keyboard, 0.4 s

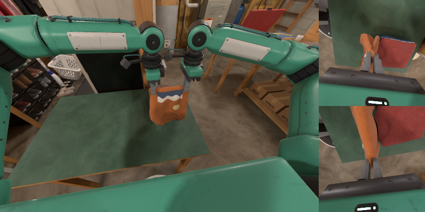R 120 314 384, -1 100 -1, -15 1 99, 8. L -27 313 362, 0 100 0, -14 0 99, 7. Base. Head -9 49. Camera 554, 0 75 66, 100 0 0

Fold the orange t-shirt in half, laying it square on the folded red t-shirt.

R> a3 f8 w25 x1 L> a4 f7 w24 x1
